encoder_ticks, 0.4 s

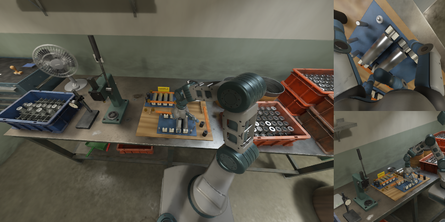R joints 37 -76 19 115 0 46 -51, 468 119 891, 1 0 -100, 1 100 0, 84, tips 0 -126 135, 75 0 160, 0 -24 99, -75 0 160. Torso joints 576. Base. Head 4 50. Camera 17 169 1543, 64 5 -77, 8 -100 0
2472,1181,2259,3357,2053,2569,1473,84,0,-126,135,75,0,160,0,-24,99,-75,0,160,576,0,0,2048,2099,2622

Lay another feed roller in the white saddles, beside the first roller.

2472,1181,2275,3365,2053,2546,1474,83,0,-127,135,55,0,161,0,-23,99,-55,0,161,576,0,0,2048,2099,2621
